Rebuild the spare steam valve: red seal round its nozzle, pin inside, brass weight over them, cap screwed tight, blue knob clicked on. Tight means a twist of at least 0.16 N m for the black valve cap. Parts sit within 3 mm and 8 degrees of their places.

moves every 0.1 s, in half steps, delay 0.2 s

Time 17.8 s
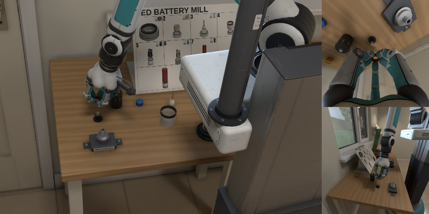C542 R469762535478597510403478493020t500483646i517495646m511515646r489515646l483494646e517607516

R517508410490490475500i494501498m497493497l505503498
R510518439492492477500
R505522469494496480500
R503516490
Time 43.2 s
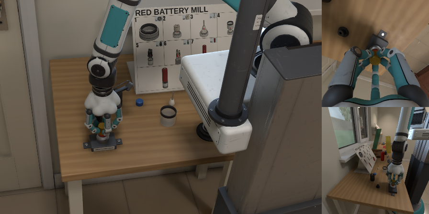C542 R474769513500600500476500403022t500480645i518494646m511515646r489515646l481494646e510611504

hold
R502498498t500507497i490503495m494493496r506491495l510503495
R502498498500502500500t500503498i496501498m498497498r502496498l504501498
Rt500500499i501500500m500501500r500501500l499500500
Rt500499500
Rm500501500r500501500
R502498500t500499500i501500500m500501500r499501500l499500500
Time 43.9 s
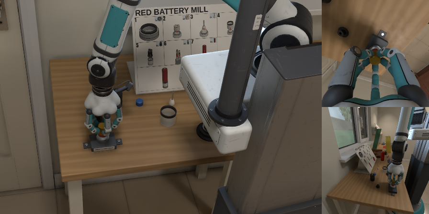C542 R474769512500600500475500403024t500479646i519494646m512516646r488516646l480493646e510611504

R502492500t500498500i502499500m502502500r498502500l498499500
R502484500500498500500t500493500i508497500m505506500r495506500l493498500
R504472500500496502500t500490500i511497499m506509500r494508500l491497500
R506462503500494504500t500488500i512496500m507510500r493510500l489496500
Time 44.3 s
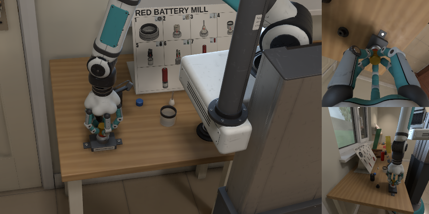C542 R474769512500600500475500403028t500477646i521493647m512517646r487518646l478493646e510611504

R512456519503488510500
R520456540505480514500t500496501m504505501
R526470564508472515500
R528490582509468513500i501500500
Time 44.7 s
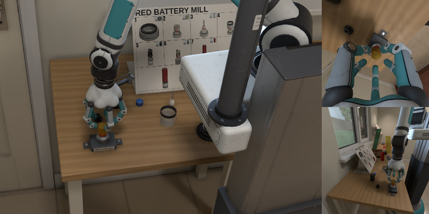C542 R476760516495600502483501401053t500465646i533489647m520527646r480528646l467489646e517602506

R521506592511468507500
R513514597510466501500
R507514598506466495500
R507512596503468488500
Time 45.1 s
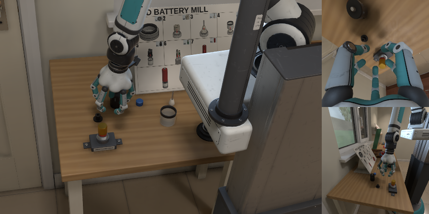C542 R480759531487599505503506400055t500464647i534489647m521529647r479529646l466489646e521601514

R510508587499468486500
R511510573496470484500
R509516549495478486500
R504522526495484490500
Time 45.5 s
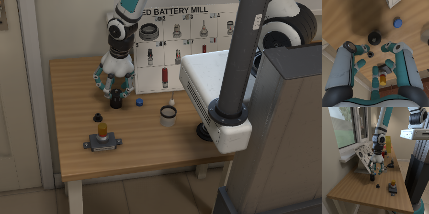C542 R481762552492600504528506404055t500464647i534489647m521529647r479529646l466489646e523607526

R503514508
R502502500500498498500
R504498498
hold
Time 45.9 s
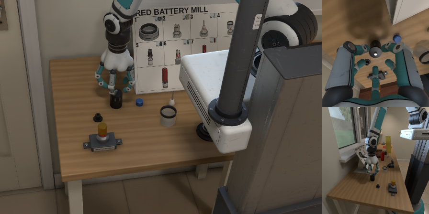C542 R482766560500600500541500409055t500464647i534489647m521529647r479529646l466489646e522613531

hold
hold
R502512500
R502526500
R502532500
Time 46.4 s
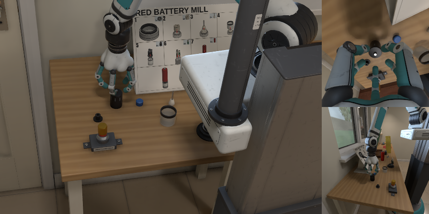C542 R482766560500600500541500409055t500464647i534489647m521529647r479529646l466489646e521614532

R502534500
R504532498
R504524498
R502512500
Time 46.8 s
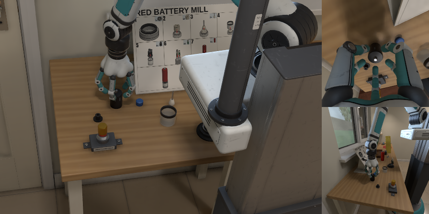C542 R482773560500600500541499409055t500464647i534489647m521529647r479529646l466489646e519619533

hold
hold
hold
hold
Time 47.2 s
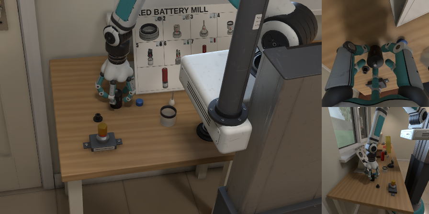C542 R482777560500600500541500409055t500464647i534489647m521529647r479529646l466489646e518622534

Rt500502500i498501500m499498500r501499500l501501500
Rt500506500i495502500m497496500r503496500l504502500
hold
Rt500506500i495501500m496496500l504501500
Rt500506500i495501500m496495500r503496500l504501500
Rt500506500i495501500l504501500
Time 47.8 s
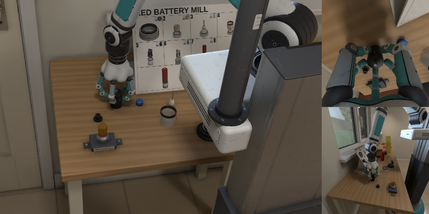C542 R482777560500600500541500409047t500470647i530490647m519526647r482526646l469490646e518622534

R502498498t500506500i495502500m497495500r503496500l504501500
Rt500501499i495502500m499499499r503496500l504501500
Rt500500499i498501500r499500500l504501500
Rt500505498i496501498m497495498r502497498l503501499
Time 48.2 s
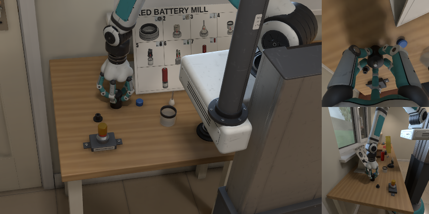C542 R482777560500600500541500409038t500474648i525492647m516523648r484523647l473491647e518622534

Rt500510496i491503495m493490495r506492495l508503496
Rt500513495i485505492m490486493r510487493l513505493
R502496500t500513495i485505493m490485492r510486493l514505493
R502490500
R502484498502498502500
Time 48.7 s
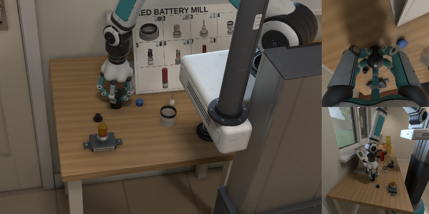C542 R482777560500600500541500409036t500476647i524492646m515522647r484523646l475492646e518622534

R504476496504496504500i486505493
R503468492505494508500
R500456482509488513500
R499446468512484517500
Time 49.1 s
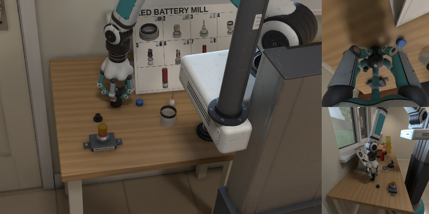C542 R482774559499600501542501409036t500476647i524492646m515522647r484522646l475492646e519619533

R495438446512480519500
R493436430512476517500
R490442421511474513500
R488450415509472509500
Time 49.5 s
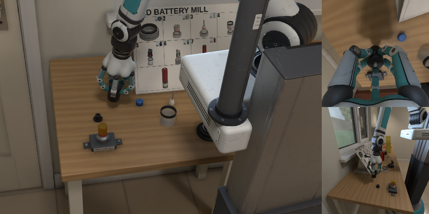C542 R481763553487599508551514415036t500476647i524492646m515522647r484522646l475492646e523607526

R487462409504470504500
R485470407499468494500
R485476411497470486500
R486484417494474480500
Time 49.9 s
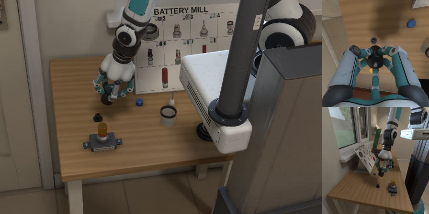C542 R478752534477597510567523429036t500476647i524492646m515522647r484522646l475492646e525596513

R488496433492478479500
R491508451492480479500
R495518472494484480500
R499522486495488486500
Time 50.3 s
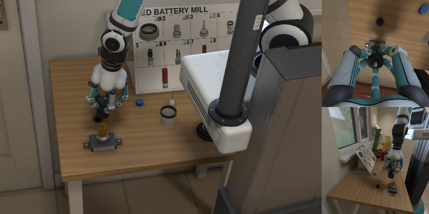C542 R475749517489599504582511444036t500476647i524492646m515522647r484522646l475492646e524594503

R502514496497494492500
hold
hold
hold
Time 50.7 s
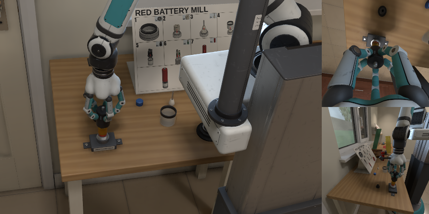C542 R475753513500600500587500452036t500476647i524492646m515522647r484522646l475492646e519599502

R500500500
R500504500
R500506500
R502508500
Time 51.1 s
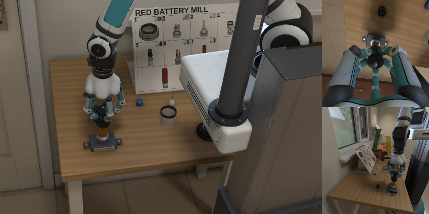C542 R474753513500600500587500452036t500476647i524492646m515522647r484522646l475492646e519599502

R502508500
R502508500
R502508500t500512494i486506493
R502508498
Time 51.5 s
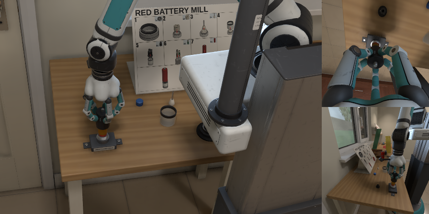C542 R474756513500600500587500452036t500476647i524492646m515522647r484522646l475492646e517601503

R502508498
R502508500
R502508500
R502508500
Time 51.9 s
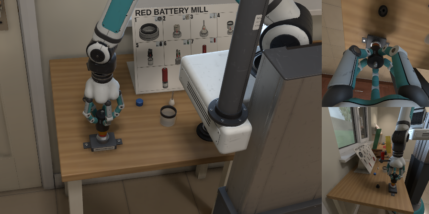C542 R474758513500600500587500452036t500476647i524492646m515522647r484522646l475492646e516603503

R502508500
R504508500
R504508500
R502508498
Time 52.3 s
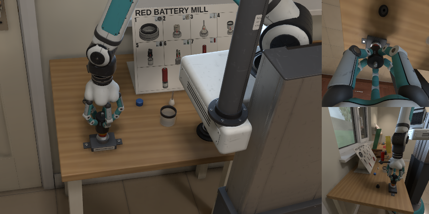C542 R474760513500600500587500452036t500476647i524492646m515522647r484522646l475492646e515604503

R502508498
R502508500
R502508500
R504508500
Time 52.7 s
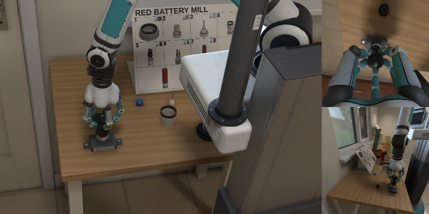C542 R474762513500600500587500451036t500476647i524492646m515522647r484522646l475492646e514606503

R502508500i486506493m491485493r509485492l513506493
R502508500
R502508500
R502508498
